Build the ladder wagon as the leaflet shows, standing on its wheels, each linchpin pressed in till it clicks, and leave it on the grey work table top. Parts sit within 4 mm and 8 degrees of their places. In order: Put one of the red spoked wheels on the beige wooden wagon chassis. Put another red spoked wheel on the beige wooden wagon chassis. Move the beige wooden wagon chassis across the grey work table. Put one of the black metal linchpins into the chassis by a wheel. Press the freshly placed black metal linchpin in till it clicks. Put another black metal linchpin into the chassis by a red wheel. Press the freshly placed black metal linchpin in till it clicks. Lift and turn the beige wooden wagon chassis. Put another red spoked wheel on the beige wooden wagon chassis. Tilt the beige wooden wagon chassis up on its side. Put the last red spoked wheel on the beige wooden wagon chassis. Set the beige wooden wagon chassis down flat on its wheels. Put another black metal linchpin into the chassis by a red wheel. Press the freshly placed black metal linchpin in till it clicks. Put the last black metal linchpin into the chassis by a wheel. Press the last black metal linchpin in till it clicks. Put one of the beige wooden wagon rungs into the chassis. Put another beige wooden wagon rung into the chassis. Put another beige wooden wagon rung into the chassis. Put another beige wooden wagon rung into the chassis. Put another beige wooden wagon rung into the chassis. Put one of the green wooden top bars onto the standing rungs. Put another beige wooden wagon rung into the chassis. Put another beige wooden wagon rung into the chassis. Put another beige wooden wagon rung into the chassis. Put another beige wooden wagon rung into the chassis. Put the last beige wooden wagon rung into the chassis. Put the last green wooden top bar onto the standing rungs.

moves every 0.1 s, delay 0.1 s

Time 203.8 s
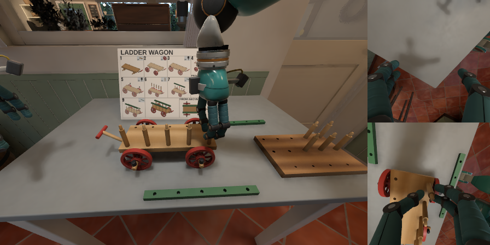C536 R517552311506599491532490406017t500482646i512519647m488514646e577462293 L403546306500600500558500419119t500569645i512433647m488433647e371464242 E497536

R500478499t500497500i500502500m500504501
R501471495501502500500t500493500i500506500m500508501e506478496
R504470488502505500500e511475494
R508487473502507501500m500505500e517483493
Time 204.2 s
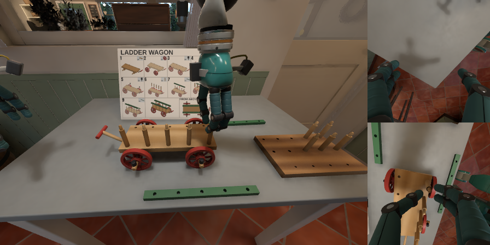C536 R517544310506600492531491405023t500479646i512520647m488519647e579456292 L403546306500600500558500419119t500569645i512433647m488433647e371464242 E497536

R513509459502509501500
R515524456502509501500
R513532460503509502500
R510540469503510502500
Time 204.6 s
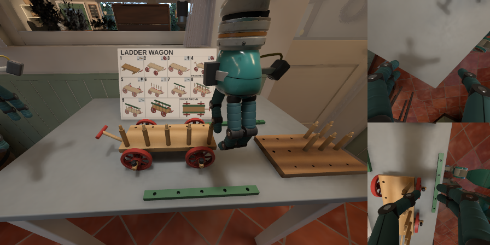C536 R522545295504600496519495402032t500475646i512524647m488524647e586452289 L403546306500600500558500419119t500569645i512433647m488433647e371464242 E497536

R507544478502509501500
R505539487501507501500
R503529495501505501500
R500516499501503501500e497509502
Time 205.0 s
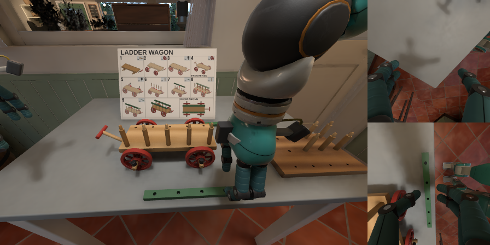C536 R526563285501600499506499400032t500475646i512524647m488524647e588463290 L403546306500600500558500419119t500569645i512433647m488433647e371464242 E497536

Re497501501
R500500500
hold
R501502500
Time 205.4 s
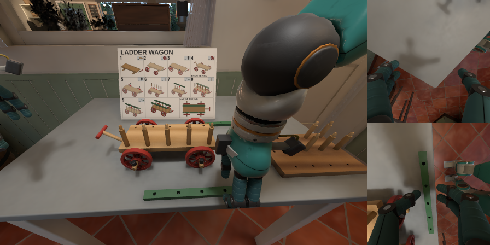C536 R526567285500600500504500400032t500475646i512524647m488524647e588466290 L403546306500600500558500419119t500569645i512433647m488433647e371464242 E497536

R501509503500499500500
R501518506500497500500
R501521504
R501518502t500504500i500496500m500496500
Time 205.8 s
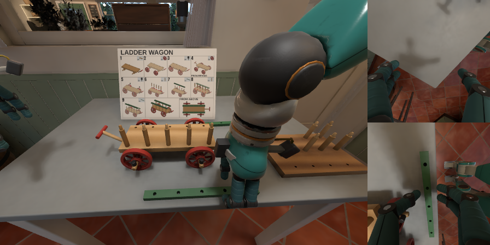C536 R526571286500600500506500400032t500475646i512524647m488524647e587469290 L403546306500600500558500419119t500569645i512433647m488433647e371464242 E497536

R500512501t500512500i500488500m500488500
R500505500t500504499i500497499m500497499
Rt500502500i500498500m500498500
R500500500t500502500i500499500m500499500
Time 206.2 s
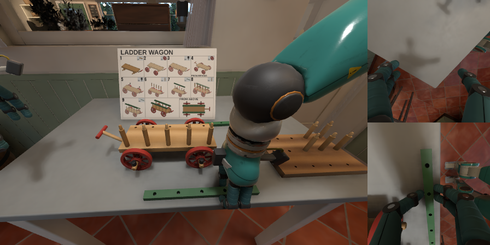C536 R526576286500600500506500400017t500482646i512517647m488517647e586473290 L403546306500600500558500419119t500569645i512433647m488433647e371464242 E497536

Rt500508498i500494499m500494499
Rt500502500i500498500m500498500
Rt500501500
Rt500506498i500496499m500496499
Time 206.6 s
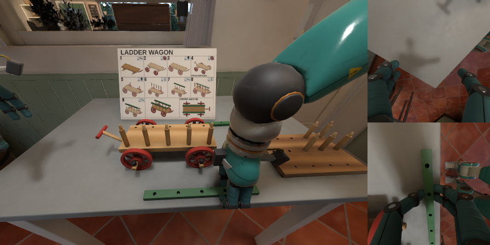C536 R526576286500600500506500400015t500484645i512516647m488516647e586473290 L403546306500600500558500419119t500569645i512433647m488433647e371464242 E497536

Rt500511495i500492497m500492497
Rt500513494i500490496m500490496
R500499500t500512495i500489496m500490496
R500490500
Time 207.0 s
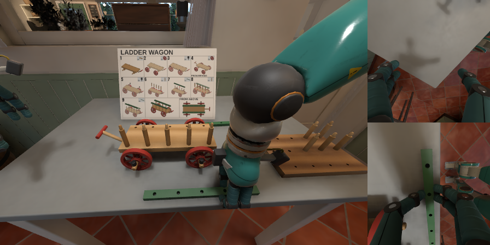C536 R526576286500600500506500400013t500486645i512516646m488516646e586473290 L403546306500600500558500419119t500569645i512433647m488433647e371464242 E497536

R499478500
R496465502e502473500
R492456505500499501500e501467499
R488452507e499467498
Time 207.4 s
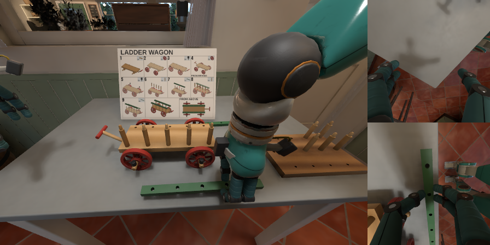C536 R525567287500600500506500400013t500485645i512515646m488516646e587466290 L403546306500600500558500419119t500569645i512433647m488433647e371464242 E497536

R486452509e497469498
R485454509e495472497
R485456509e495475497
R488463508e496479497
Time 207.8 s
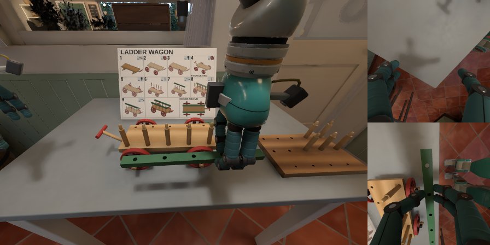C536 R520546290499600500507500400013t500485645i512515646m488516646e587452289 L403546306500600500558500419119t500569645i512433647m488433647e371464242 E497536

R491475505499500501500e498487498
R495485503
hold
hold
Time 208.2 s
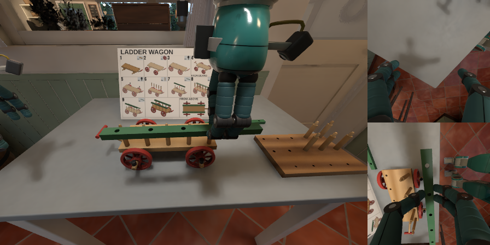C536 R516534292499600500507500400013t500485645i512515646m488516646e586445288 L403546306500600500558500419119t500569645i512433647m488433647e371464242 E497536

hold
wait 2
B505505499
B514512498
B522519498
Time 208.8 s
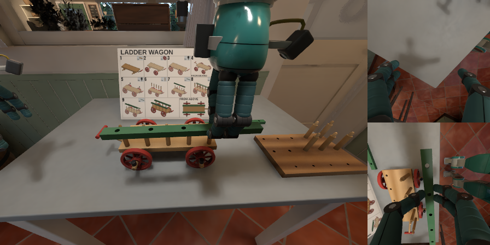C535 R516534293498600500507500400013t500485645i512515646m488516646e585445289 L402545306500600500558500419119t500569645i512433647m488433647e371464243 E497536

B525523497
B522520497
R500499499 B514513498
hold
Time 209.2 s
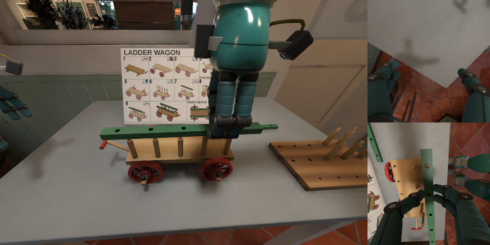C536 R516534292499600499507499400013t500485645i512515646m488516646e586445287 L403546305500600499558499419119t500569645i512433647m488433647e372464241 E497536

hold
hold
hold
hold
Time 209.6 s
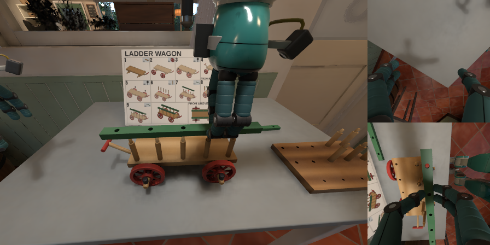C535 R515534293499600500507500400013t500485645i512515646m488516646e585445288 L402545306500600500558500419119t500569645i512433647m488433647e371464242 E497536

hold
hold
R500505500
R499510500
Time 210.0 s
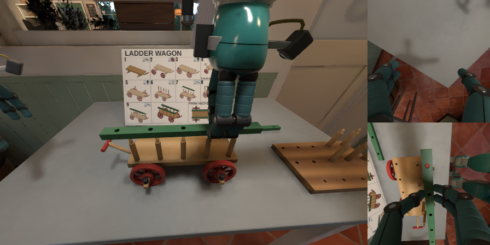C536 R516534293499600500507500400013t500485645i512515646m488516646e585445288 L403546306500600500558500419119t500569645i512433647m488433647e371464242 E497536

R499512500
R500510501
R500506500
hold
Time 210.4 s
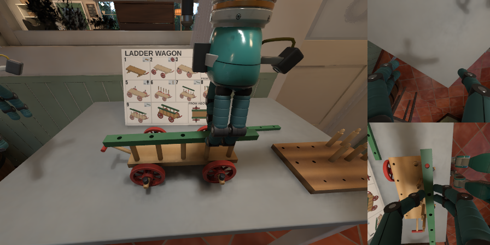C536 R515538293499600499507500400013t500485645i512515646m488516646e585448289 L403546306500600500558500419119t500569645i512433647m488433647e371464242 E497536

hold
hold
R500500506
R500501511499500500500
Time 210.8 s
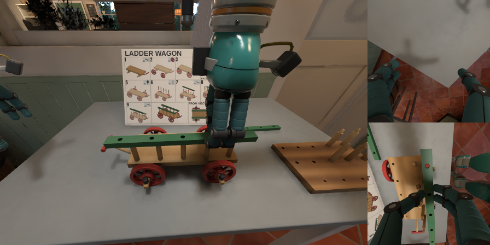C536 R515539293499600500507500400013t500485645i512515646m488516646e584449289 L403546306500600500558500419119t500569645i512433647m488433647e371464242 E497536

R500501513
R501501512499500500500
R501504509499501500500
R500506506
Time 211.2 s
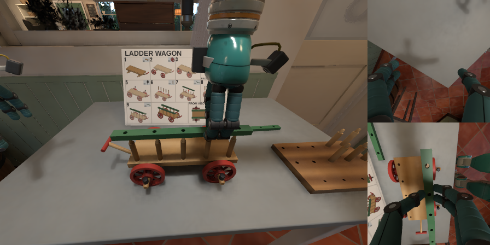C536 R515539298499600498507498400013t500485645i512515646m488516646e584450290 L403546306500600500558500419119t500569645i512433647m488433647e371464242 E497536

R500504503
hold
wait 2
R500501500
R500503501
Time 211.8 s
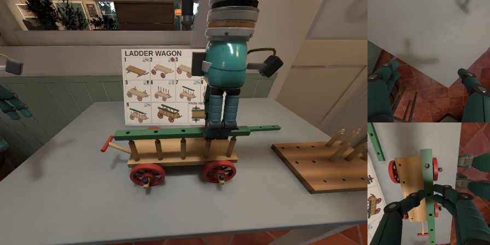C536 R515541299499600498506498400013t500485645i512515646m488516646e584451290 L403546306500600500558500419119t500569645i512433647m488433647e371464242 E497536

R500505501499500500500
R500505500
R500505500t500511496m500489496
R500505500
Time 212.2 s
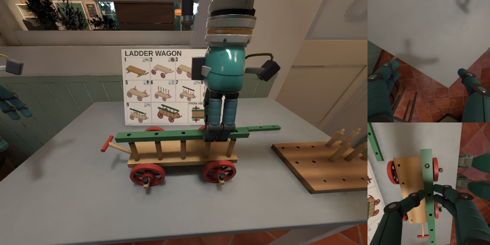C536 R515543299499600497507497400013t500485645i512515646m488516646e584453290 L403546306500600500558500419119t500569645i512433647m488433647e371464242 E497536

R500505500
R500505500
R500504500
hold
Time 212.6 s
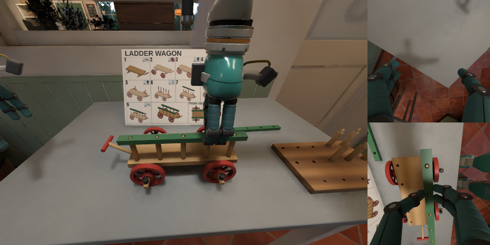C536 R515545300499600497506497400013t500485645i512515646m488515646e583454291 L403546306500600500558500419119t500569645i512433647m488433647e371464242 E497536

R500500500
hold
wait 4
R500500500t500506498i500495498m500495498
R500499500t500501500i500499500m500499500
